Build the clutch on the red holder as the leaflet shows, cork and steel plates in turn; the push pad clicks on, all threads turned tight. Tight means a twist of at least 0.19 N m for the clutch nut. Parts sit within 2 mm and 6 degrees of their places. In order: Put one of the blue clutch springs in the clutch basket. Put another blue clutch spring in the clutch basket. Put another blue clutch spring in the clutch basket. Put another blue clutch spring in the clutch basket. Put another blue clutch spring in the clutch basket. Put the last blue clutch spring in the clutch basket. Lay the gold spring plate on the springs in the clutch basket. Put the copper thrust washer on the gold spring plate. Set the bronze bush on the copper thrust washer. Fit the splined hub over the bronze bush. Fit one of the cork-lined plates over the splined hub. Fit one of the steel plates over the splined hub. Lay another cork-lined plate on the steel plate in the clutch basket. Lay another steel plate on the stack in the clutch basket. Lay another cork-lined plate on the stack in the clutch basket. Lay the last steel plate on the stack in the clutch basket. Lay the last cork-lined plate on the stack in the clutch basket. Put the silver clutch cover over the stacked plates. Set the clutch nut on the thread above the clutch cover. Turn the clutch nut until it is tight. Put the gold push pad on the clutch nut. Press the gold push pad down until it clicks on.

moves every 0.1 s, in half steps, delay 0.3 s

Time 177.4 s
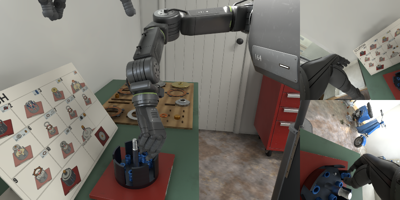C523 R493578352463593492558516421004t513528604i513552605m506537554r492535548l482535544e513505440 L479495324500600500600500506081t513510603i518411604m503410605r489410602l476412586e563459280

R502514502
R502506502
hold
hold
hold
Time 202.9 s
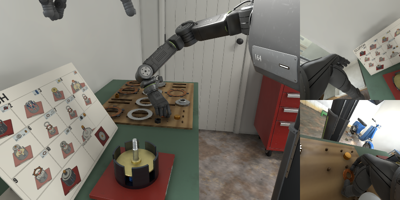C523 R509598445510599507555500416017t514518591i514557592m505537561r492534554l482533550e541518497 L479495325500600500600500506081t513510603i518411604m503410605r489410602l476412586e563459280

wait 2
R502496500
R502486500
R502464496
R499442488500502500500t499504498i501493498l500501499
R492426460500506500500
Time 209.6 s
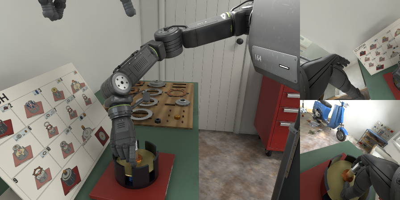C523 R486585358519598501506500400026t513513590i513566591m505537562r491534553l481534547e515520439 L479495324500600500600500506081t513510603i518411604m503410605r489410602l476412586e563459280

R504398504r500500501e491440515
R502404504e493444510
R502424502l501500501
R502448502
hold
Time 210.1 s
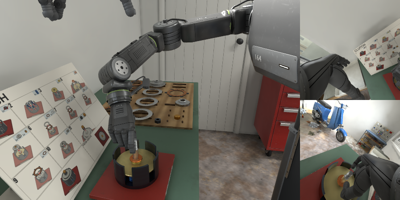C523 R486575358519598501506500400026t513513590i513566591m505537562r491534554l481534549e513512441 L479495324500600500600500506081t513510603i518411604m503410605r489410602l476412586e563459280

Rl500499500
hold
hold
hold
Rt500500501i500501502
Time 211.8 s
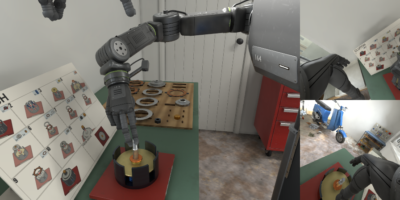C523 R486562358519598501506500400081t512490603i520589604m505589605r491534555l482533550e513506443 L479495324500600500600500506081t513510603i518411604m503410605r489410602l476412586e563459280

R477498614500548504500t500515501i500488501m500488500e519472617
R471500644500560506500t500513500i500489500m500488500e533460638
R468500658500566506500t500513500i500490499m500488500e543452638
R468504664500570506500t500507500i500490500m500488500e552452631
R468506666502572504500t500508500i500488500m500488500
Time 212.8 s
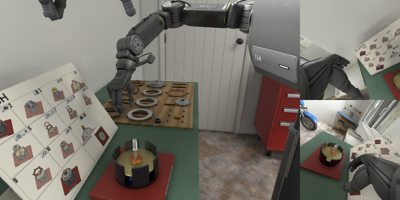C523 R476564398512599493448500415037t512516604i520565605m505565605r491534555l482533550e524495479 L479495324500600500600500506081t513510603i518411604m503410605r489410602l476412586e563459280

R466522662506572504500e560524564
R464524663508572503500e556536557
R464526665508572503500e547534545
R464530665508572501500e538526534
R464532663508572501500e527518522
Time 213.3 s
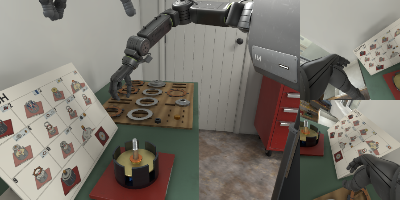C523 R469567430506599491414500449030t513519604i520561605m505562605r491534555l482533550e536494494 L479495325500600500600500506081t513510603i518411604m503410605r489410602l476412586e563459280

R464534663508572501500
R462532661508572500500
R462534663508572500500
R462534661508570500500
R464536657508570498500e477522481
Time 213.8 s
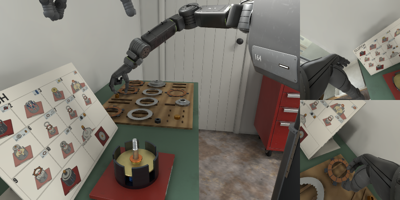C523 R462573461501600493400500494032t513517605i520562605m505562606r491534555l482533550e544499502 L479495325500600500600500506081t513510603i518411604m503410605r489410602l476412586e563459280

R467534648508566498500e462522472
R474526622508554498500e462516470
R481520587506540500500
R489510551506524500500
hold
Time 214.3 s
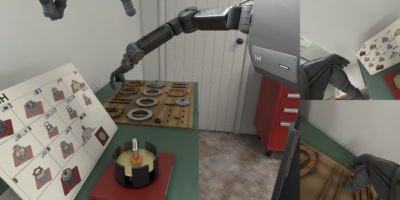C523 R454580492500600497408501540032t513517605i520562605m505562606r491534555l482533550e543503501 L479495325500600500600500506081t513510603i518411604m503410605r489410602l476412586e563459280

hold
R500498502
hold
hold
R500504494
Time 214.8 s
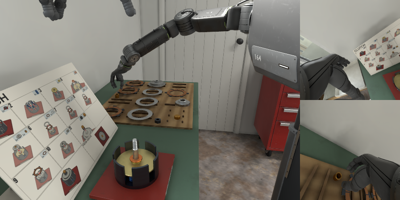C523 R452583504500600499417501555032t513517605i520562605m505562606r491534555l482533550e539505498 L479495325500600500600500506081t513510603i518411604m503410605r489410602l476412586e563459280

R497512490
R493526486
R491536485
R491540487
R495538490
R500530494500502502500
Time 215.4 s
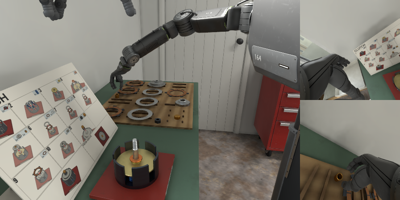C523 R451584503500600500417500556032t513517605i520562605m505562606r491534555l482533550e538506497 L479495325500600500600500506081t513510603i518411604m503410605r489410602l476412586e563459280

R502520496
hold
hold
hold
Rt500503500i500497500m500496500
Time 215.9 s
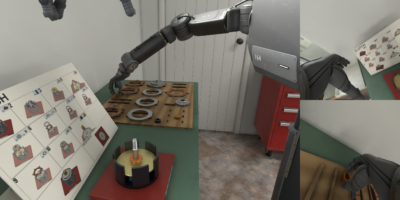C523 R449591502500600500417500556032t513517605i520562605m505562606r491534555l482533550e535510493 L479495325500600500600500506081t513510603i518411604m503410605r489410602l476412586e563459280

Rt500506500i500495500m500494500
Ri500495500m500494500
R504498500t500505500i500494500m500494500
Rt500504500i500494500m500494500
Rt500504500i500494500m500494500
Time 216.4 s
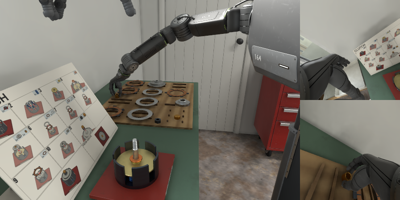C523 R449592501500600500417500556029t513519605i520560605m505560606r491534555l482533550e535511493 L479495325500600500600500506081t513510603i518411604m503410605r489410602l476412586e563459280

Rt500499500i500494500m500499499
Rt500504499i500498499m500497498
Rt500511497i499497498m500495497r500500499l500500499
Rt501515496i499497498m500493498r500500497l501500498
Ri499496499
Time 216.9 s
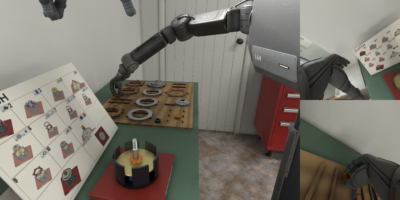C523 R450592501500600500417500556017t513522605i520551606m505553606r491534555l482533550e535511493 L479495325500600500600500506081t513510603i518411604m503410605r489410602l476412586e563459280

Rt501512497i499495499l501500498
Rr500500498l501500498
Rr500500498
Rr500500498l500500498
hold
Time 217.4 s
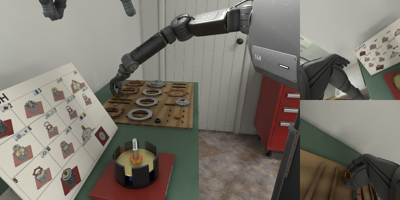C523 R450592501500600500417500556015t513524605i520552606m506553606r492534553l483533548e535511493 L479495325500600500600500506081t513510603i518411604m503410605r489410602l476412586e563459280

Rr500500498l500500498
hold
hold
R502498498r500501498l500501499
R502498496
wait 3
R504498498
hold
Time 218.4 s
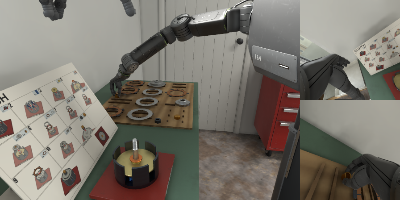C523 R449592501500600500417500556015t513524605i520552606m506552606r492534548l482534544e535511493 L479495325500600500600500506081t513510603i518411604m503410605r489410602l476412586e563459280

hold
R502490500
R504480498
R505458492500496500500
R509438479500490500500
R515428447500476500500
R525432412500462500500e526456526
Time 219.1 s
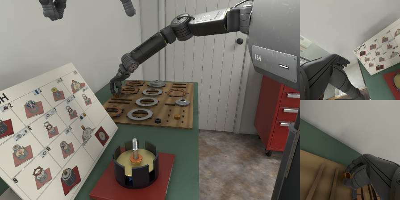C523 R450591501500600500417500556015t513524605i520552606m506552606r492534548l482534544e535510494 L479495325500600500600500506081t513510603i518411604m503410605r489410602l476412586e563459280

R532440378500446500500t500513496i499494498m499493497r500501499l500501499
R539450355500436500500t500515496i499493498m499492497
R542456343500430500500t500516495i499493497m500491496
R544460337498428500500m500491496r499501500e504476502
R544462335498426498500
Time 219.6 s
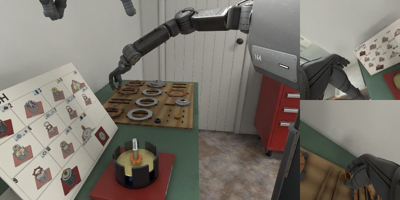C523 R452580490500600500409499542015t513524605i520552606m505552606r492535548l482534543e540503499 L479495325500600500600500506081t513510603i518411604m503410605r489410602l476412586e563459280

R546464335498426498500i499493498
R546464335500426498500
R546466333500426500500e466476468
R546468333498426500500
R546470333498426500500
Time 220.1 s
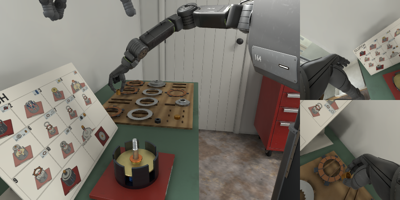C523 R460572460500600500400500496014t513525605i520551605m505552606r491536547l482535543e542499500 L479495325500600500600500506081t513510603i518411604m503410605r489410602l476412586e563459280

R546472333498426500500
R546474331498424500500e442476432
R546478331498424500500
R546480331500424500500
R546484331500424500500
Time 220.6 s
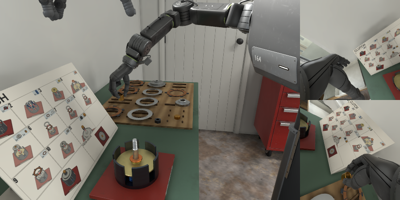C523 R468566428499600500414500449014t513525605i520551605m505552606r491536547l482535543e535494493 L479495325500600500600500506081t513510603i518411604m503410605r489410602l476412586e563459280

R546484331500426500500
R546488331498426498500
R546490331498426498500e447538383
R546494335498426498500e452544373
R544494343498430500500e462544372
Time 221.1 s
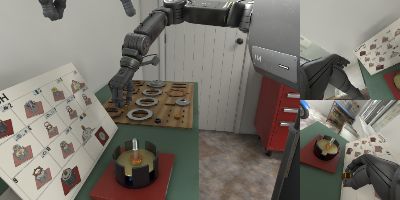C523 R476562396499600501449501414014t513525605i520551605m505552606r491536547l482535543e523493477 L479495324500600500600500506081t513510603i518411604m503410605r489410602l476412586e563459280

R536496372496442500500e473544387
R528496406496458500500
R519498447498476500500
R510498475498488500500
hold
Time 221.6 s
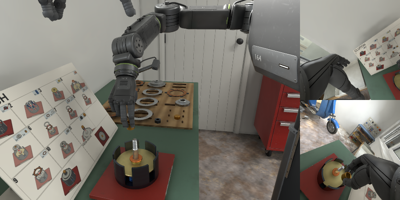C523 R484561365500600501494501400014t513525605i520551605m505552606r491536547l482535543e514500453 L479495324500600500600500506081t513510603i518411604m503410605r489410602l476412586e563459280

hold
hold
hold
hold
hold
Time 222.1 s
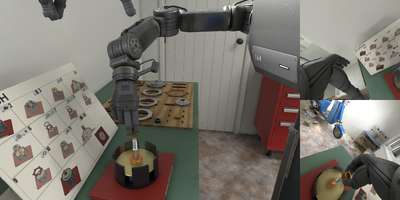C523 R486561358500600500505500400014t513525605i520551605m505552606r491536547l482535543e513502447 L479495324500600500600500506081t513510603i518411604m503410605r489410602l476412586e563459280

R502498504
R502498506
hold
hold
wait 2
R502502504500500502500
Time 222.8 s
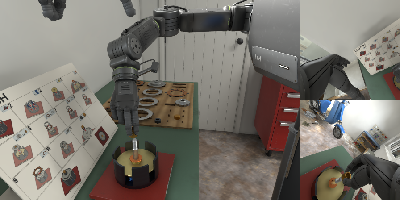C523 R486561358500600500505500400014t513525605i520551605m505552606r491536547l482535543e513502447 L479495324500600500600500506081t513510603i518411604m503410605r489410602l476412586e563459280

R504506506500500504500
R506516506498500504500t502516495
R506528508498500504500
R506542506498500504500
R504550506t501514496i498494498m500493497
R504554504t500511497i499495499m500494498
R502554502
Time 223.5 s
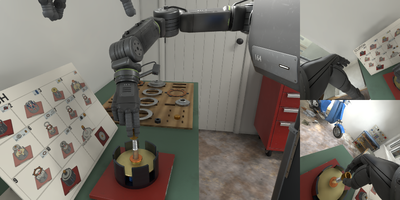C523 R486563359498600499505499400014t514525605i520551605m505552606r491536547l482535543e513503448 L479495324500600500600500506081t513510603i518411604m503410605r489410602l476412586e563459280

R502552502i499494498e501528490
R502546502
R502534502
R502522502
hold
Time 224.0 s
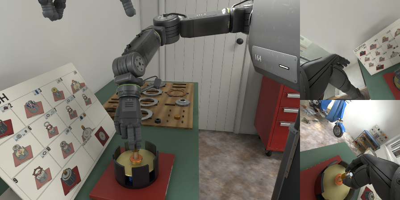C523 R486572359497600499505499400015t514525605i520552606m505552606r491536547l482535543e513509448 L479495324500600500600500506081t513510603i518411604m503410605r489410602l476412586e563459280

hold
hold
hold
Rt500509498i499496499m500495498
Rt500503499i500499499m500498499
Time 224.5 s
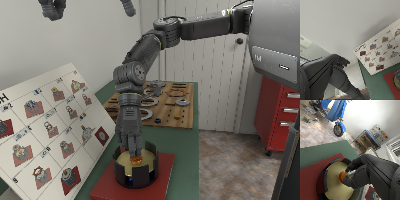C523 R486578359497600499505499400015t514525605i520552605m505552606r491536547l482535543e514511447 L479495324500600500600500506081t513510603i518411604m503410605r489410602l476412586e563459280

Rt500499500i500501500m500501500
Rt500499500i500501500m500501500
Rt500498500i500502500m500502500
Rt500498500i500502500m500502500
Rt500495500i500506500m500507500r500499501l500500501
Rt499495500i500507500m500507499r500499504l501498502
Rr500499503l500499503
